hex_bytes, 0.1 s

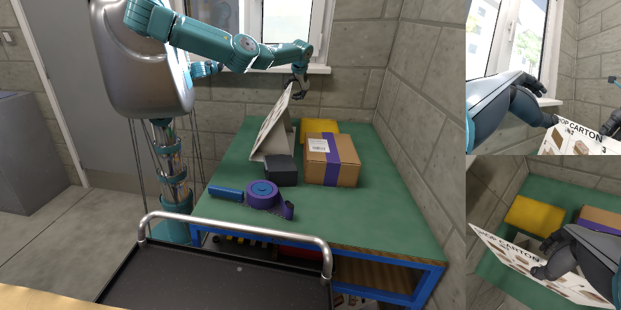R 253 325 1151, -45 64 62, 75 65 -13, 40, tips 15 19 124, 21 75 126, 4 74 125. L 50 226 1262, 93 33 -16, -33 62 -71, 55, tips 15 -12 125, 21 -82 126, 4 -82 125. Base. Camera 1409, -1 49 87, 100 3 0

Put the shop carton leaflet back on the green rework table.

84E7E57748008008009378008008008008008008008008008008008008008008006C3800800800800800800800800800800800800
